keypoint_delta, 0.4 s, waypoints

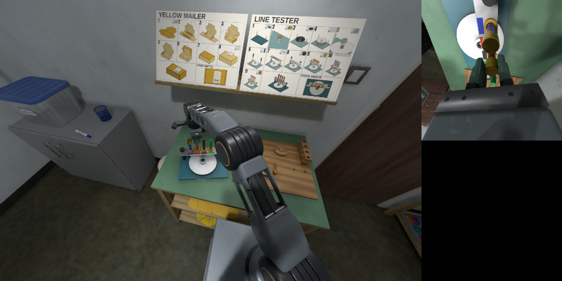R -76 580 530, 0 100 -1, -19 1 98, 24. Base. Camera 774, 0 74 67, 100 0 0

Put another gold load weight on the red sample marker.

R500503500499500505500500496 B500500500
